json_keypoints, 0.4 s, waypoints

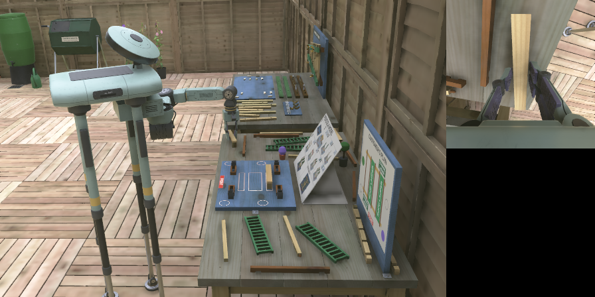R 651 160 43, 0 0 -100, -98 18 0, 33. Base. Camera -194 -2021 962, 31 86 -39, 93 -36 -4
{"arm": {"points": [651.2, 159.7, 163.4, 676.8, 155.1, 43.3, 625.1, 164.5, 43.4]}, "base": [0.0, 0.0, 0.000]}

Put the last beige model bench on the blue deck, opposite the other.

{"arm": {"points": [651.2, 159.3, 166.7, 660.9, 157.9, 46.7, 641.2, 161.4, 46.7]}, "base": [0.1, 0.0, 0.000]}
